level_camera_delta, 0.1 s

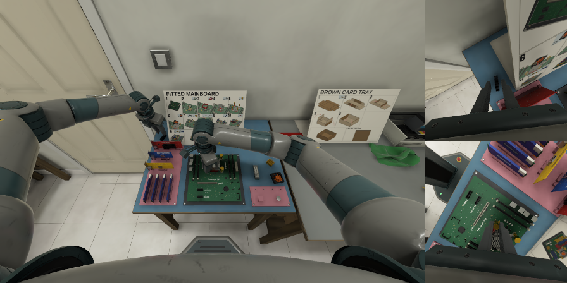R -30 651 347, 0 100 0, -43 0 90, 17. L -293 666 585, 7 98 20, 94 0 -35, 29. Base. Head 0 52. Camera 722, 0 79 61, 100 0 0

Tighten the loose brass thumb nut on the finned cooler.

R500499500500501500494 L500500500500500500500
